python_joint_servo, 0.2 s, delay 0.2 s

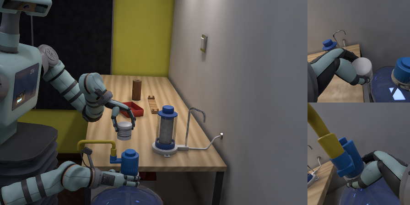R joints 7 22 -18 114 29 -34 87, 497 -106 57, 38 86 -34, 91 -41 0, 58, tips 13 6 105, 16 77 106, 3 77 106. L joints 46 17 -38 129 64 -149 155, 458 30 172, 26 -43 -86, -86 -51 -1, 42, tips 12 -10 105, 17 -65 105, 3 -65 105. Torso joints 216. Base. Camera 619 -1088 640, -5 95 -31, 99 8 7
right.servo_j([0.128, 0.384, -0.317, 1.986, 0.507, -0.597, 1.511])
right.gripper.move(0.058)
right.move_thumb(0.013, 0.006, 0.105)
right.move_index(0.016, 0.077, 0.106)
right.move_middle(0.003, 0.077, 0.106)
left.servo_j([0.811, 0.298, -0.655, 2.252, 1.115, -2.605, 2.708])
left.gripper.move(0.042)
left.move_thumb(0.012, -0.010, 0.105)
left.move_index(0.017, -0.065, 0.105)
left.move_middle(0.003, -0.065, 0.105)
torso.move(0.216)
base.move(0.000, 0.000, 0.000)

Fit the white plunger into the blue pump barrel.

right.servo_j([0.130, 0.386, -0.315, 1.984, 0.511, -0.597, 1.513])
right.gripper.move(0.044)
right.move_thumb(0.016, 0.054, 0.090)
right.move_index(0.016, 0.053, 0.105)
right.move_middle(0.004, 0.054, 0.102)
left.servo_j([1.023, 0.165, -0.720, 1.998, 1.056, -2.435, 2.610])
left.gripper.move(0.027)
left.move_thumb(0.016, -0.053, 0.089)
left.move_index(0.017, -0.036, 0.096)
left.move_middle(0.004, -0.049, 0.100)
